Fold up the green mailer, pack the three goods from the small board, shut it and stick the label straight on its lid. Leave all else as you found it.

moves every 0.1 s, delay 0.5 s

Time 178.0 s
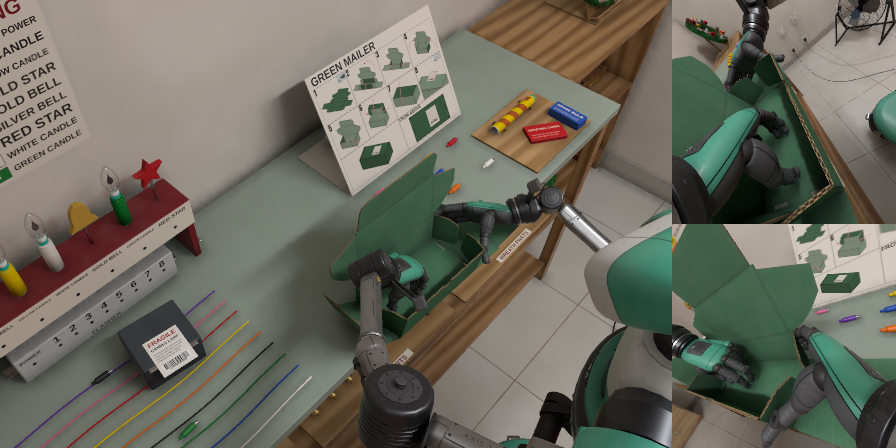C550 R564774462437540434428501569096t511469611i521626610m504623614r487621613l472617592e668770416 L537785433499600500431500427056t515489624i524417625m506417625r490460566l478461559e521709339

R498504501490500507500m500498501
R498505501492500505500t500503502m500498501
R498507501t500501501i500499501l500499501
R498507501t499500500m500499501r500498501 Li500505500m500497502
R498506501t499499499i501500500
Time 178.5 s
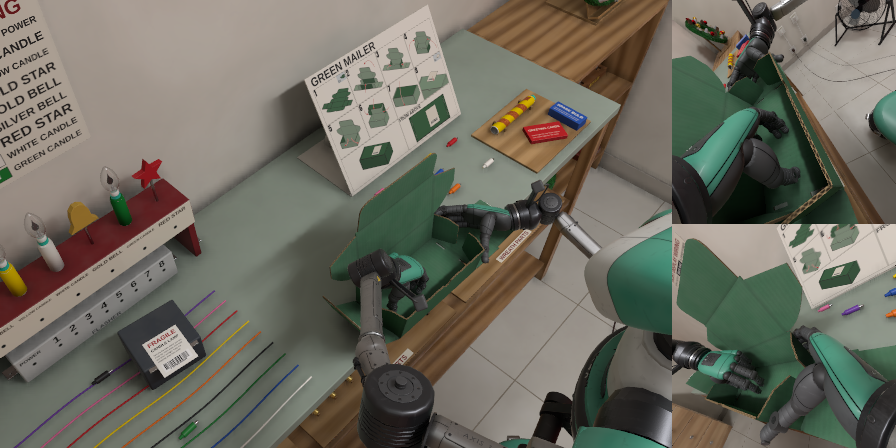C550 R564774462432518429428502569096t513470612i522624611m504623614r487621613l471617592e664773412 L537785433499600500431500427056t515489624i524417625m506418625r490460566l478461559e521709339

hold
Rm501500500
Ri499500500
Rm500501500 Lt499496500m500496501
R499506501t500501500r500499500 Lt499502500i499498501m500490501
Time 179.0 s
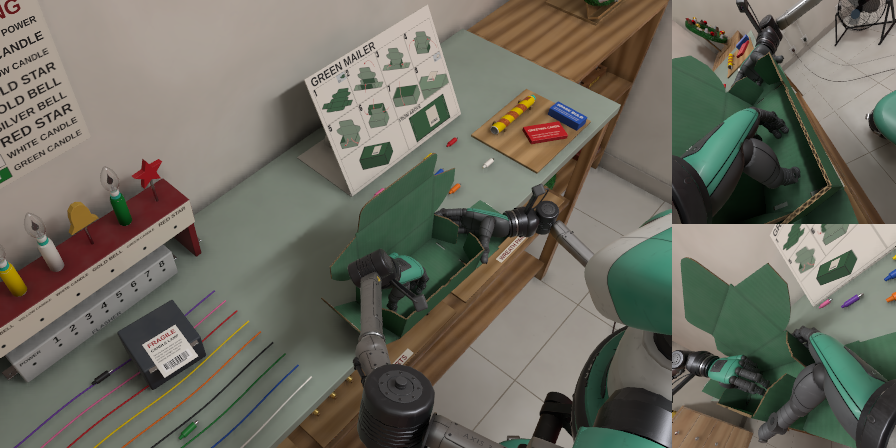C550 R564774461432505427427503568096t515471613i522624612m504622615r488621613l472615594e661774411 L537785433499600500431500427056t515489624i524417625m506418625r490460566l478461559e521709339

R499507501t501501500 Lt499509501i499490501m500482501
R499508501 L499510498t499518500i499485501m500474500
Rr499500500 L499502499t500525497i499477498m500468497
Rt500503502m500499500 L499488499t501531494i500480496m500473495
Rt499504503i500499501 L499469500t501517496i500490498m500480495
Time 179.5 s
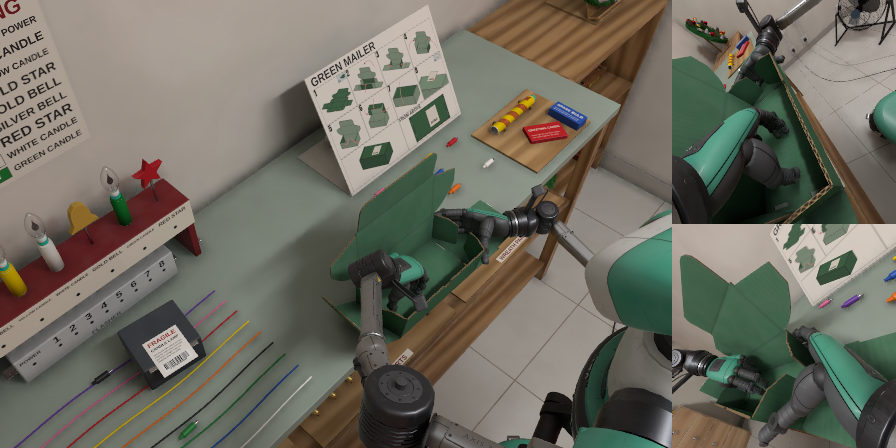C550 R564775461432506427427503569096t514469612i522624612m505622615r488621613l472615594e661774411 L537785433499600501431500427056t515489624i524418625m506418625r490460566l478461559e521709339

Rt500504503 L499452501t501503500i501497500m500503501
Ri499498501 L500447501t500496502m500513503
Rt500502501r500499500 L499446499500501499500m500514504
Rt499501501i500499501 L495447496502501498500m500508502
Rt499500500 L487452488506502495500
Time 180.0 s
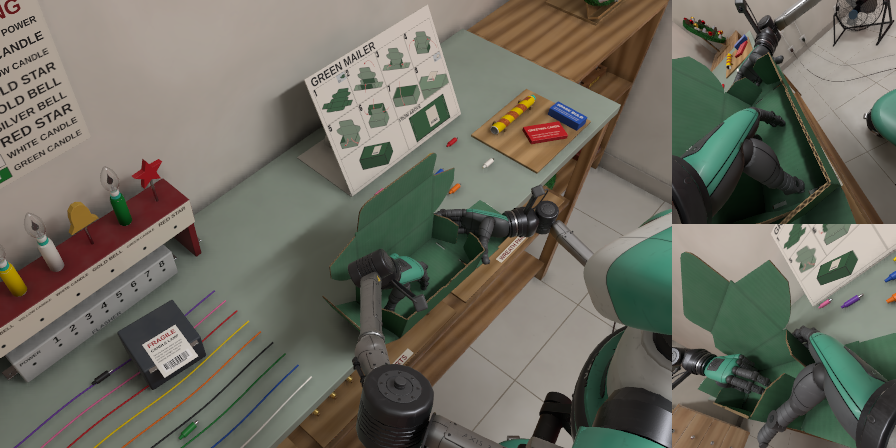C550 R564775461432508427427503569096t515468611i521624611m504622615r487621613l473615594e661774410 L537782432499600500431499428096t515514622i523394624m506381623r490460566l478461559e520705338

Rr501500500 L479460480510503491500
L472471474512504489500
Ri500499500 L470480471513505488500
Rr500501500 L470486471514505487500
L469490471514505487500
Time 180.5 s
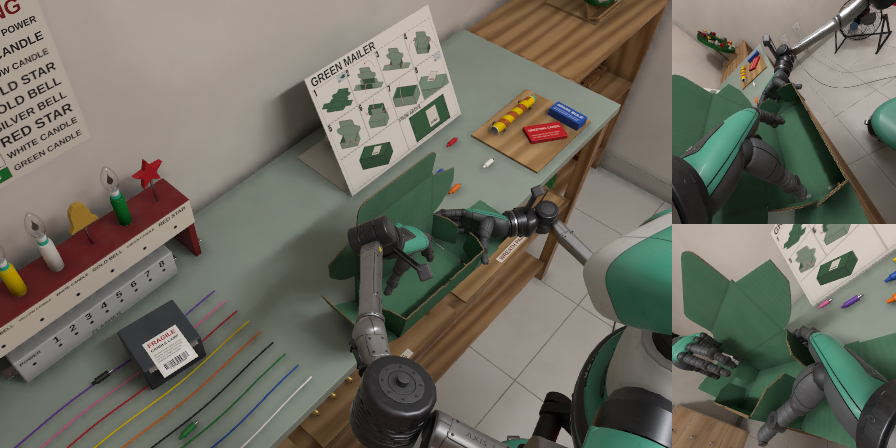C550 R564775462432508427427503569096t516469612i521624612m504622615r487621612l473615594e661774410 L537757431500600501430501428096t515512623i524395625m506392625r490460566l478461559e519695334

L469495471514504487500
Rr499499500 L471502473514504487500
L473511475514503487500
L475518477513503486500
L476524478513502486500
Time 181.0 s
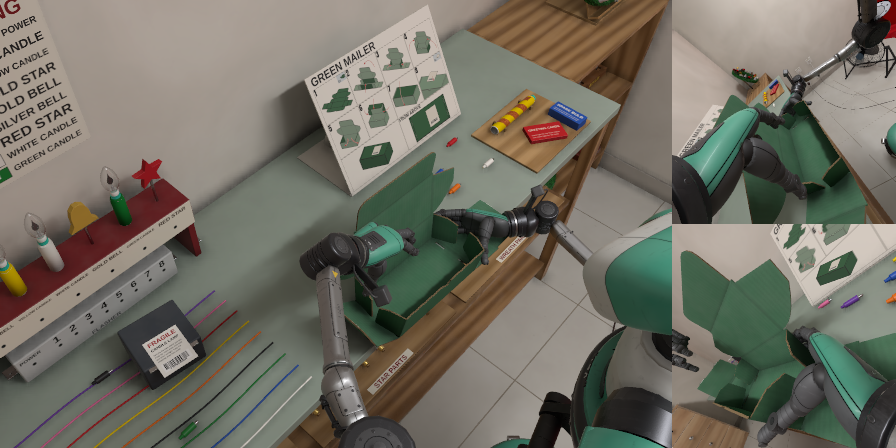C550 R564775461432508428427503569096t515468611i521624612m504622615r488622612l473615594e661774410 L524741418520595524429531437096t515512623i524395625m506393626r490460566l478461559e512702312

Rr500501500 L477527480513502486500
L477529480513502486500
L477529480513502486500
Rr500499500 L483523485509502489500
L492512494
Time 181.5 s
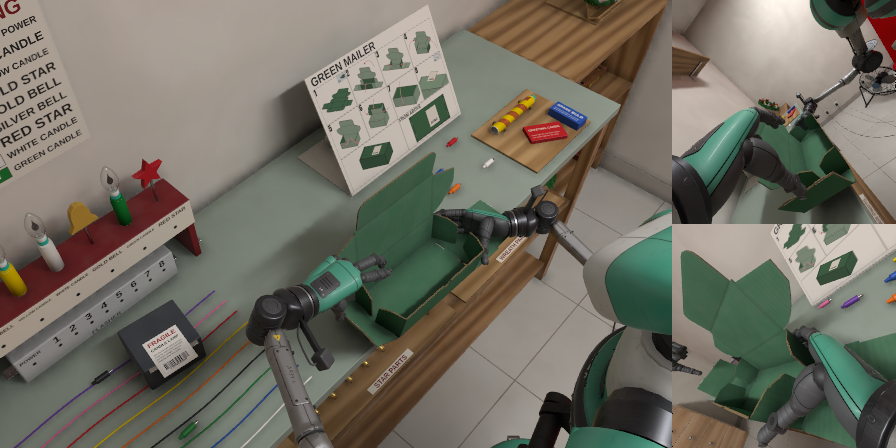C550 R564775461432508427427503569096t515468611i521624611m504622615r487621612l473615594e661774410 L512743406540581543434558451096t515512623i524395625m506393626r490460566l478461559e513714304

L498503500501501499500
Rr500501500 L500501502
hold
L499505501t500494502i500504501m500504500
Rr500499500 L494518497502500499500t500488502i500509501m500509500
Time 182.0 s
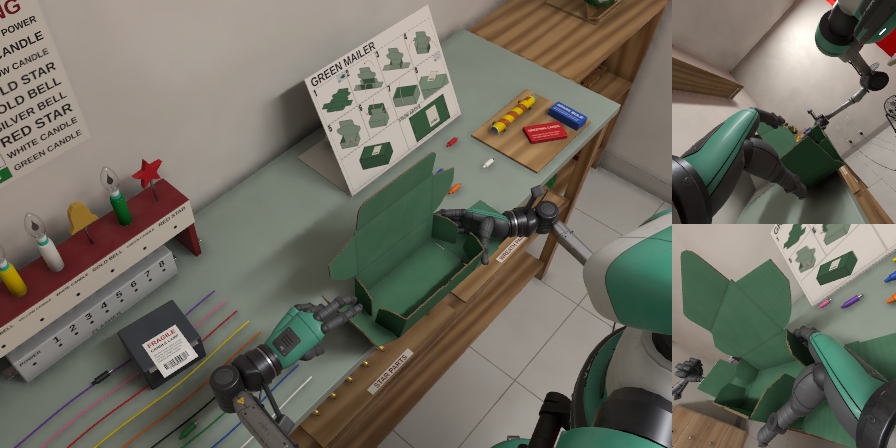C550 R564775461432508428427503569096t515468611i521624611m504622615r487622612l473615594e661774410 L502755395558558557450581469096t515512623i524395625m506393626r490460566l478461559e516728309

L492533495504501497500t500493501i500511500m500512499
L499537500505501497500t500497500m500510500
Rr500501500 L509532509504501498500t500499499i500501499m500504500
L517520517503501499500t500497500i500501500m500503500
L521511521t500496500i500501500
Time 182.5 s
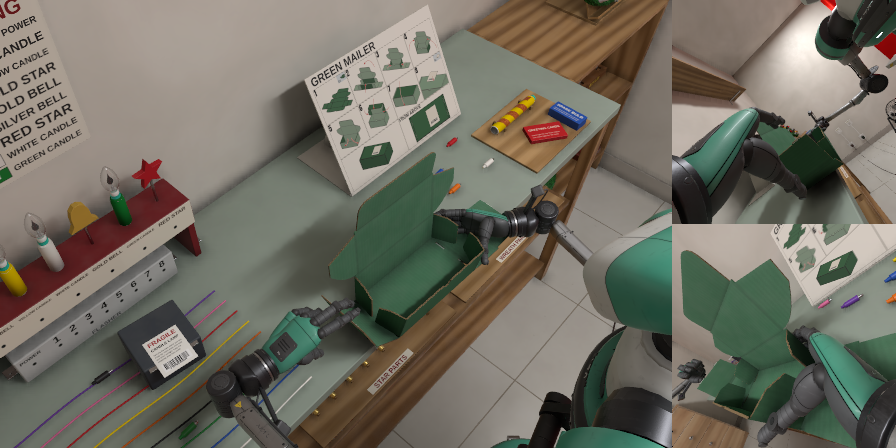C550 R564775461432508428427503569096t515468611i521624611m504622615r487622612l473615594e661774410 L501756395558557557450581470096t515511623i524397625m506394626r490460566l478461559e516728309

Rr500499500 L522503523i500503500m500502500
L522500522t500489501i500506500m500506500r500500498l501500498
L521498522t500499500i500499500m500499500r500500501l501500500
Rr500501500 L521496521m500498500r500500501
L520495520r500500501e498499496
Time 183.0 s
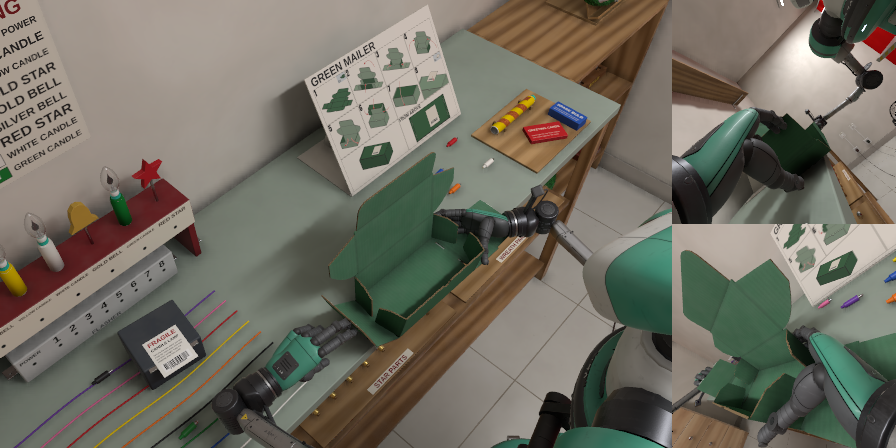C550 R564775461432508428427503569096t515468611i521624611m504622615r487622612l473615594e661774410 L505770398562550561453585477079t515501624i524407625m506407625r490460566l478461559e522736321

L519493519499499501500m501498500
L517491518498499502500
Rr500499501 L516488517498499503500
L514488516497499503500m500499500
L514489515497499503500
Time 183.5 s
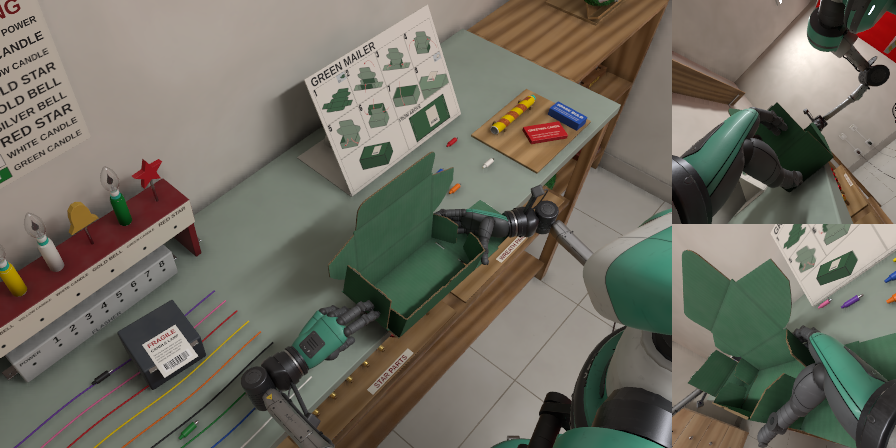C550 R564775461432508427427503569096t515468611i521624611m504622615r487622612l473615594e661774410 L515770408562551560453585477072t515497625i524409625m506409625r490460566l479461559e522737319

Rr500498501 L514491515497499503500
L512493513498500503500
L507496508498500502500
hold
Lm499500500
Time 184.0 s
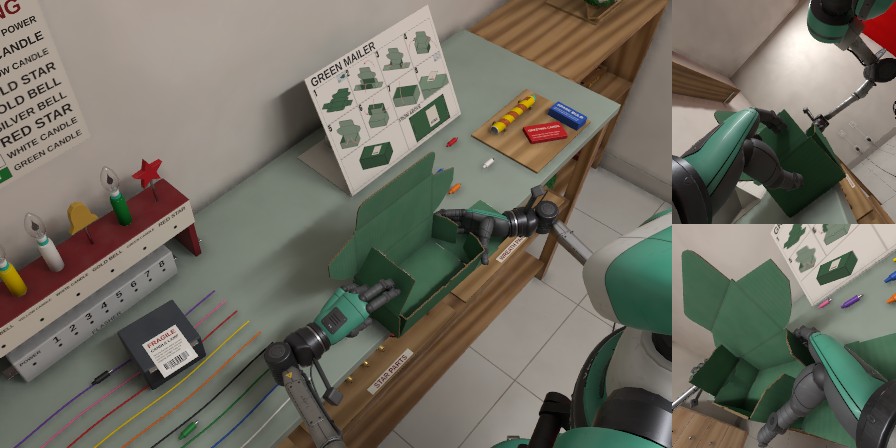C550 R564775461432508427427503569096t515468611i521624611m504622615r487622613l473615594e661774410 L524764417558555559450582473076t515499625i524408625m507407625r490460566l479461559e520735316

hold
Li500501500
R499506501496500501500t500504503i499497502m500499501 L500501503498499503500t500496500i500505500m500505500
R499506501496501501500t500506504i499496503m500498501r500498501 L501502504494498507500
Rl499499501 L502502505491498511500t500496500i500505500m500505500
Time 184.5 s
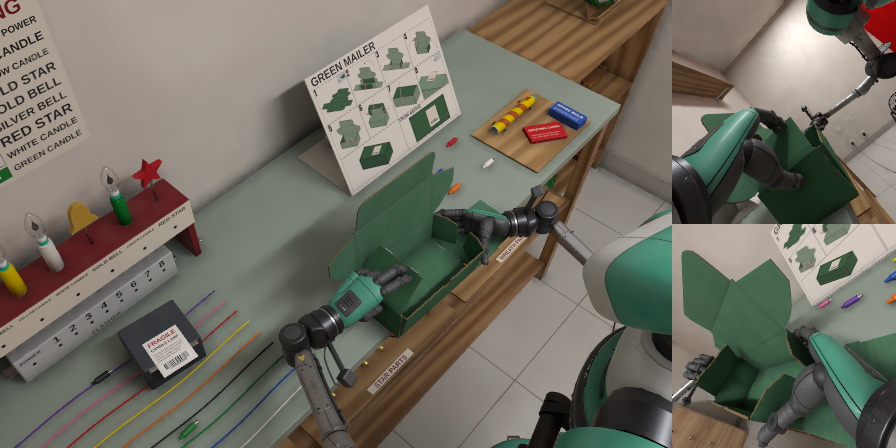C550 R564775461432508428427503569096t515468611i521624611m504622615r487621613l473615594e661774410 L528762421556559558447579470076t515499625i524408625m507407625r490460566l479461559e519733316

R499506501497501501500t500504502m500498501l499498502 L502503505490498512500t500496500i500504500m500504500
R498506501497501501500t500504502i500497502m500498501r500498501 L502503505490498512500i500503500m500502500
L502503504490498512500t501484499i499509500m500508499r500500498l500500498
R499506501t499501501 L502502504490498512500t502472496i499515499m500514498r500500497
Rt499500500i500499500 L503502504490498512500t502473496i499516499m500514498r500500497l500500497
Rl498499501 L504502505490498511500t499507500i501495500m500495501r500500502l500500502
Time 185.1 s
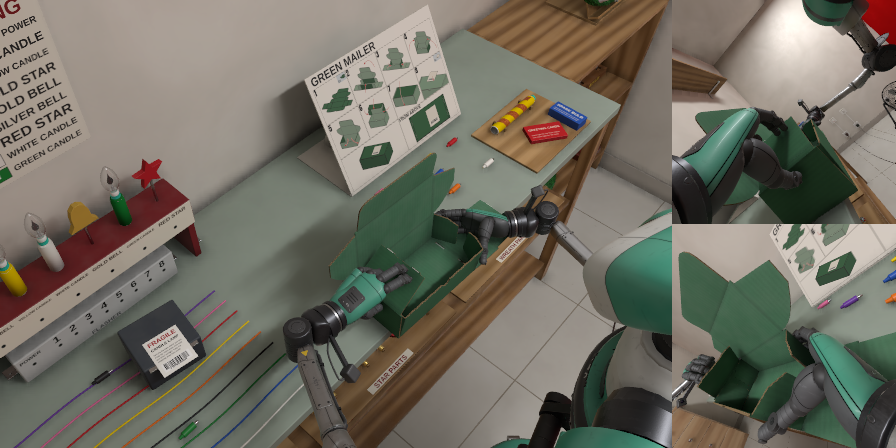C550 R563775462431508428428503569096t515471613i521623613m504621616r487620614l473615594e661774410 L529763421550567554441572464068t515495625i524412625m506412625r490460566l479461559e518730315

Ri501500500 L506502506490498511500t499514501i501489501r500500502l500500502
Rm500501500 L507502507490498512500t499517500i501486500l500500502
Rt500499500i500501500 L505503506490498512500t500509500i501492500l500500501
L504503505490498512500t500501500
Rl499500500 L503504505490498512500t501497500
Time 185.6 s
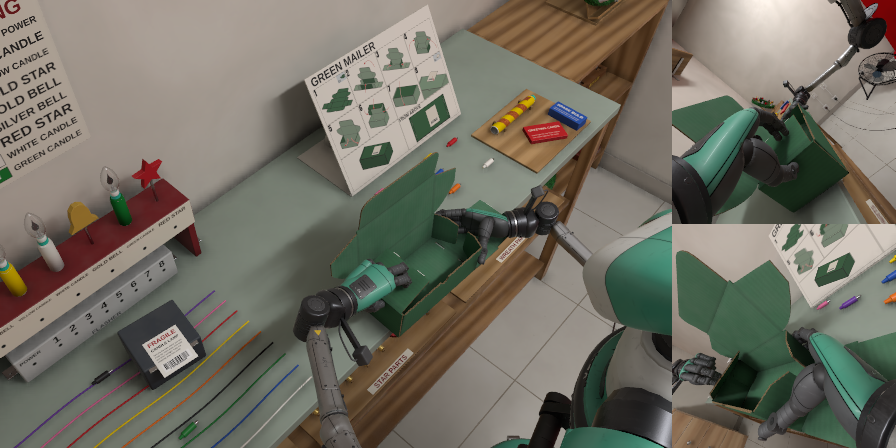C550 R563775462430508429429503570096t515472614i521621614m504620616r487619614l473614595e661774410 L528764422532585543430551451040t516480624i523424625m506425624r490460564l479461557e514720314

L502503504492498509500
Li500501500
Lt500499500i499502500
L499500501500500501500i499503500
Li499504500
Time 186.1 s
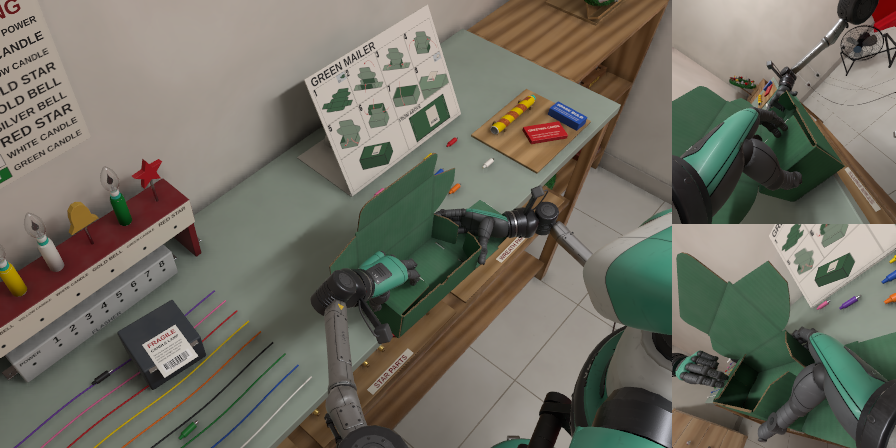C550 R563775462430508429429503570096t515471614i521622613m504620616r487619614l473614596e661774410 L530766424512595528424527442068t515496624i524411625m506415625r490460566l479461559e514709319

Li500504500
Li500504500
L498503501499500501500t500495500i500505500m500505500
L497507500498500502500t500489500i500510500m500511500
L497510500496499504500t500488500i500512500m500512500
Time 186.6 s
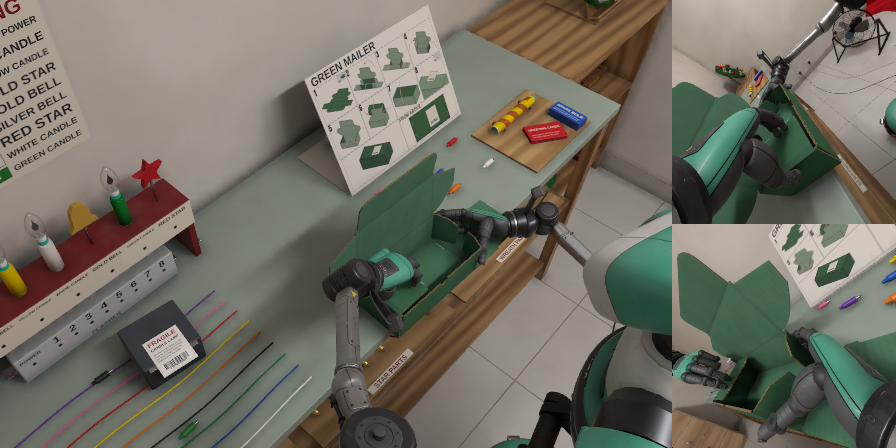C550 R563775462430508429429503570096t515471614i521623613m504621616r487619614l473613596e661774410 L531766424504598521423517439064t515492624i524411625m506415625r490460566l479461560e514704321

L497511500496499505500t500501500i500512500m500512500
L498509501497499504500i500512500
L497507500499500501500i500511500m500505500
L496505499500500499500t499500500i500501500m500501500
L495504498501500498500t500491500i499502499m500503499l500500499
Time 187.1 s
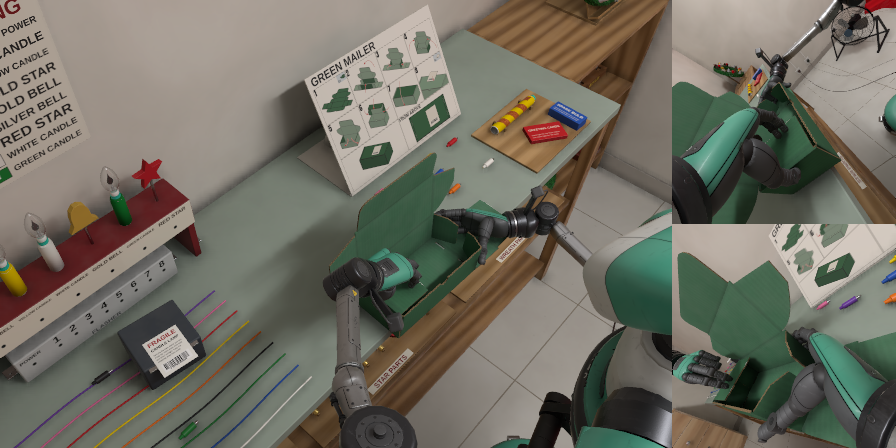C550 R563775462430508429429503570096t515471614i521623613m504621616r487619614l473613596e661774410 L530768424502598520423514438052t515487624i524418625m506422625r490460566l479461560e514703322

L496504498501500498500r500500498l500500498
L496505498501501498500
L495505498502501497500
L494506497504501496500r500499499l501500499
L492507497505501494500m500503499
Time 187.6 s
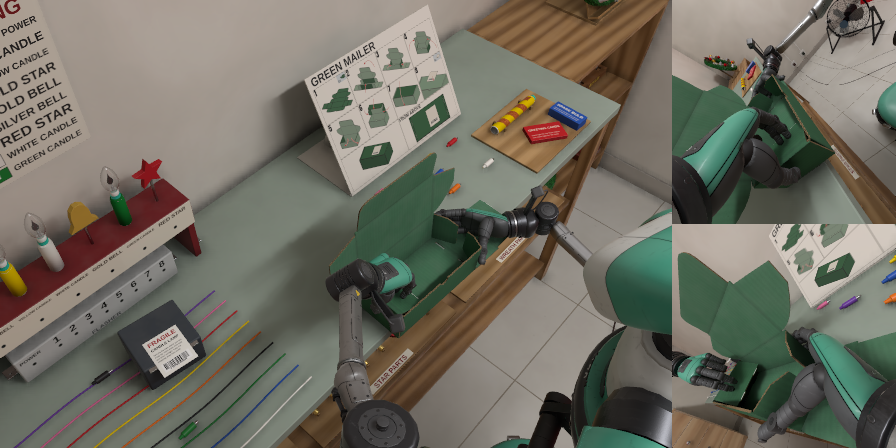C550 R563775462430508429429503570096t515471614i521623613m504621616r487619614l473613596e661774410 L529771423498599517423510437044t515489624i524428626m506430626r490460566l479461560e514703323

L492508497505501493500
L493509498505501494500t500495499i500506500m500507499
L495509499504501496500
L497509500503500496500t500495499i500507499m500507499
L498509501502500497500t500495499i500506499m500507499r500500499l500500499
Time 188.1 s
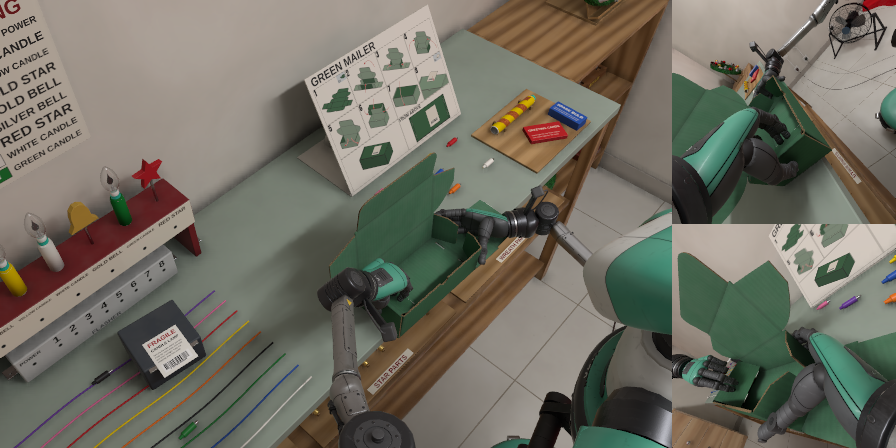C550 R563775462430508429429503570096t515471614i521623613m504621616r487619614l473613596e661774410 L528772422503598521423516439036t515480624i523428625m506430625r490460564l478461558e514707320

L498509501502501497500t500494499i500506499m500506499
L498510501502501497500t500494499i500505499m500506499
L498511500501500497500t500493499i499506499m500506498r500500499l500499499
L498511500t501493499i499506499m500506498
Lt501491498i499506499m500507498l500499499
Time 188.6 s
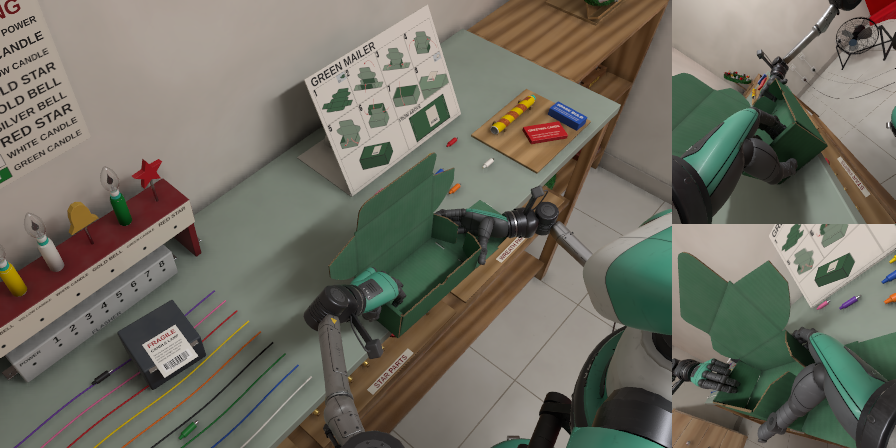C550 R563775462430508429429503570096t515471614i521623613m504621616r487619614l473613596e661774410 L526776421513595528424527442027t515476624i523433625m506435625r490459563l479461557e514715318

L498511500499500499500t501490498i499507499m499508498r500501499l500500498
Lr500500498l500499498
Lt500494499i500505499m499506499l500499498
L498510500t500495499i500504499m500505499r500499498l500499498
L498507500498499500500t501492498i499506498m500507497r500500498l500499498
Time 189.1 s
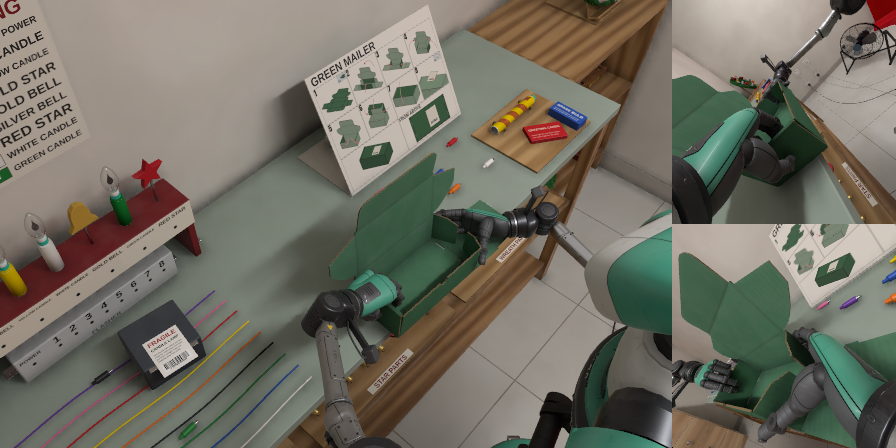C550 R563775462430508429429502570096t515471614i521623613m504621616r487619614l473613596e661774410 L526777422516593532424532444017t516471623i523438625m506440624r490458561l479460555e515718318

Rt500500499 L497504499496499502500t501491498
L497500499495499504500i499507498m500508497r500500498
L497497499495499505500l500500499
Rt500502501 L497497499t501493498
Rt500505503i500498501m500499500 Li499509497m499510496
Rt500506504i500497502 Lt500494498
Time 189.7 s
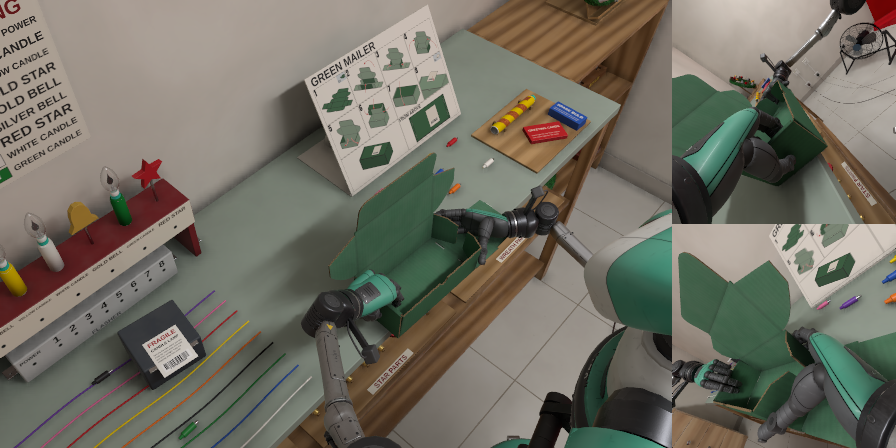C550 R563775462430508429429503570096t515471613i521623613m504621616r487619614l473613596e661774410 L526777421515594530424531443017t515470623i523437625m506439625r490457557l478458552e514717318

hold
Rt500502501i500498501
Rt500500499i500499500 Li499508498
Rt500499499 L498502499
Rt499498499l499500500 L498504499
L498506500
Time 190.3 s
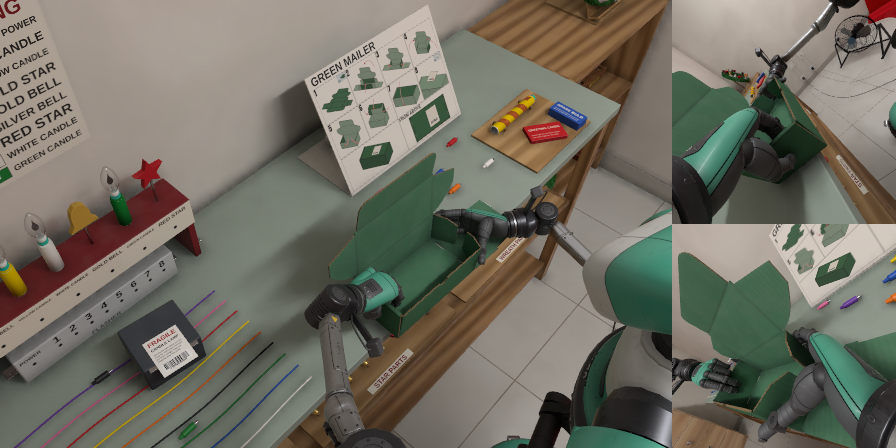C550 R563775462430508429429503570096t515473614i521622614m504620616r487619614l473613596e661774410 L526776421511596526423525441016t516469623i524437625m506439626r490457556l478458551e514714318

L497508500
Ri500500501 L497510499
L497512499
Rl498501499 L497513499
Ri500499500 Lt501493499i499507498m500508497
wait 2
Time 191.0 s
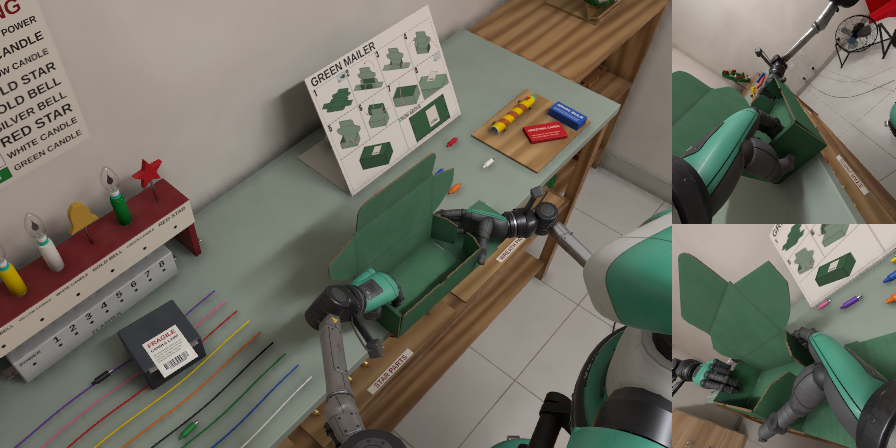C550 R563775462430508429429503570096t515472614i521622613m504620616r487619614l473612596e661774410 L526777421511596527423525441016t515469623i524437626m506439626r490457556l478458551e514714318

hold
L498508500498500501500t501489497i499509497m500510496
L498504500497500502500t502478492i498515495m499515494r500501501l501500501
L499501500497499502500t503472488i497518493m499518491r500501500
L499498500t503471488l501500500
L498498500
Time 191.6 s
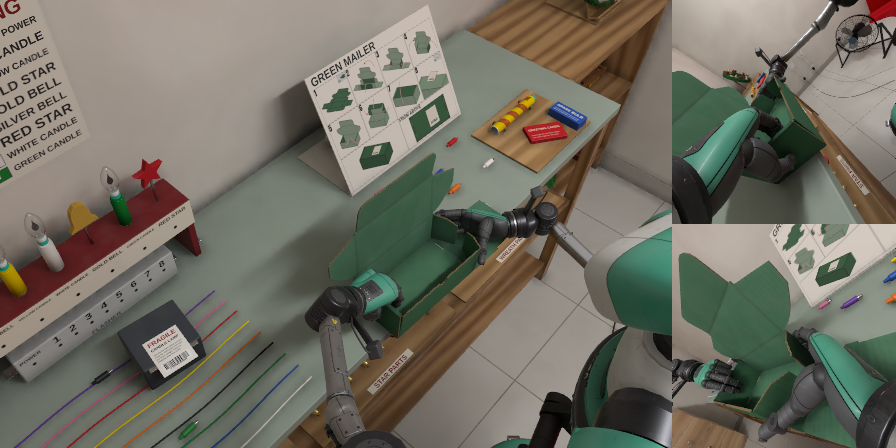C550 R563775462430508429429502570096t515472614i521623613m504620616r487619614l473611597e661774410 L526777421511596528423526441016t516469623i524437626m506439625r490456556l478458551e514715319

L497499500500500499500
L497499500501500499500r499499499
L497500499501500498500
L497500499501500498500
L497500499501500498500
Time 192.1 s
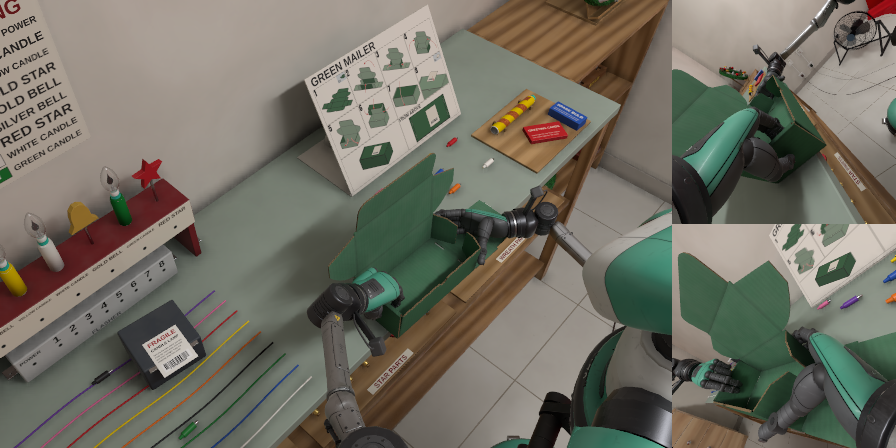C550 R563775462430508429429503570096t515472614i521623613m504620616r487619614l473611597e661774410 L526777421509596525423522440015t515469623i523438625m505440625r490457556l479458551e514713319

L497499499501500499500
hold
hold
hold
L496499499503500497500
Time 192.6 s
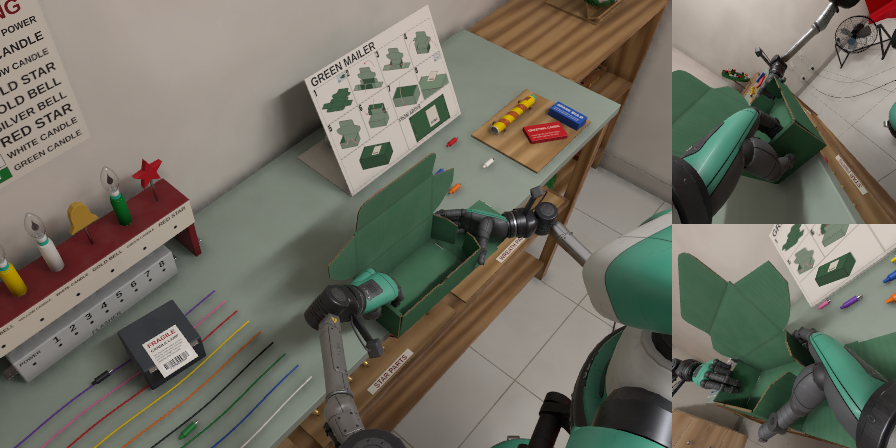C550 R563775462430508429429503570096t515472614i521623613m504620616r487619614l473611597e661774410 L526777421511596526423525441014t515468623i522438625m505440625r490457556l478458551e514714318

L496499499505501494500
L496500498507501492500
L496499499507501491500
L496499498507501491500
Rr501500500 L496499499507501491500
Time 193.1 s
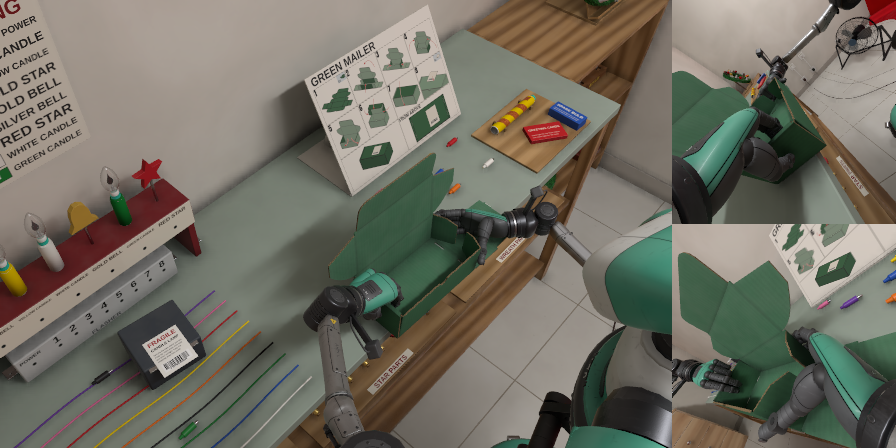C550 R563775462430508429429503570096t515472614i521623613m504620616r487619614l473611597e661774410 L526776421513595528424528442014t515468623i522438625m505440625r490457556l478458551e514715318

L496499499507501491500
L496499499507501491500
Rr500499500 L497499499504501493500
Rt501500500
Rr499500500 Lt502474489m500517491
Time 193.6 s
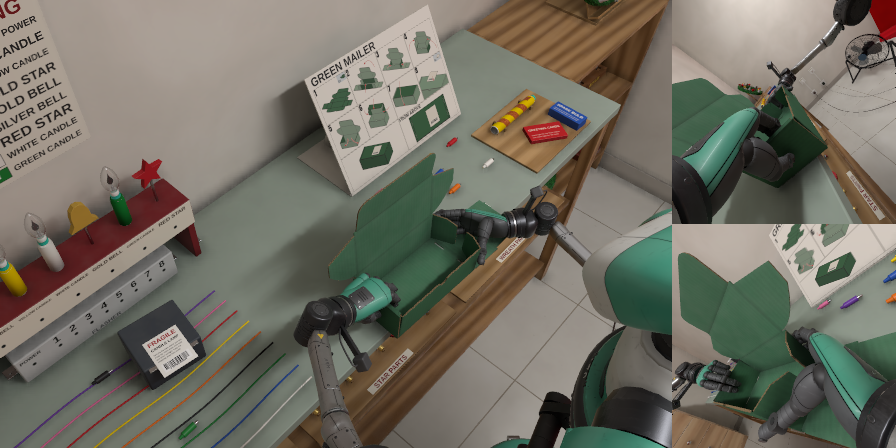C550 R563775462430508429429503570096t515472614i521623613m504620616r487619614l473611597e661774410 L525776421524589537426542447013t515467623i522439625m505440625r489456557l478458551e515721316

hold
hold
L501497501498499502500t501486495i500508497m499509495r500500499
Rt499500500r501500500 L503496501494499506500t499500500i500499500m499500500r500500501
L504497502491498510500t500501500m499499500r500500501
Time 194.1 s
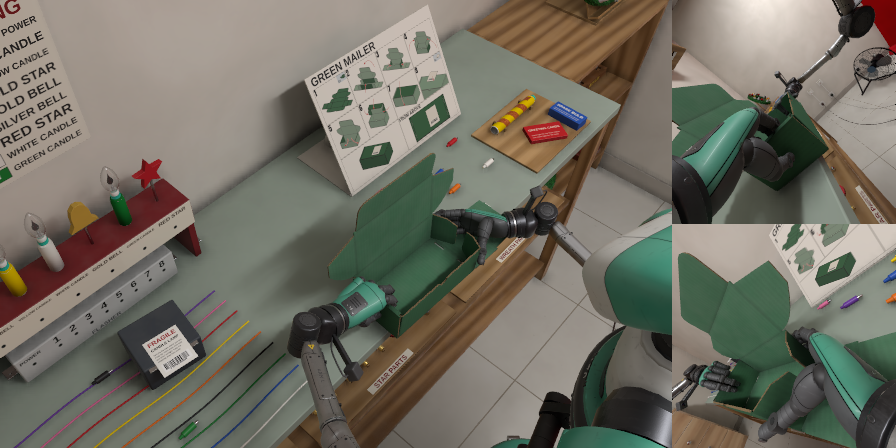C550 R563775462430508429429503570096t515472614i521623613m504620616r488619614l473611597e661774410 L525776420533584543430552452011t515467622i522439625m505441625r489456557l478458551e516726316

L504500503489498512500t500502500i499498500m499498500r500500501
L504500504488498513500t500501500i500498500
L504500505488498513500t500501500i500498500m499498500e497469512
L504501505488497514500
L503502504489497513500t500500499
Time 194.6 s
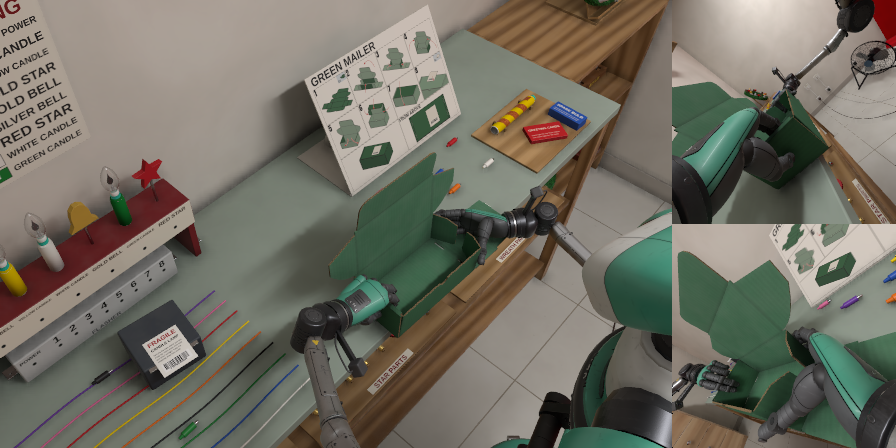C550 R563775462430508429429503570096t515471614i521623613m504620616r487620614l473612597e661774410 L525776420527588539427545448014t516468623i523438625m507440626r490456557l478458551e516724316

L501501503493498508500
hold
Rl499501499 L500500501
Lt500498500
hold
